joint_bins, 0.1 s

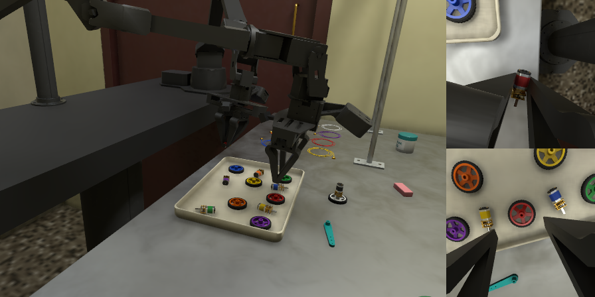R joints 39 59 39 4 87 37, 496 -106 62, -10 0 -99, -2 100 0, 44. L joints 53 36 88 13 52 121, 323 53 40, -10 -18 -98, -97 25 5, 11. Camera 607 -623 296, -37 86 -35, 91 41 4

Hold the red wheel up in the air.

128 128 128 128 128 128 166 120 128 126 152 143 106 4
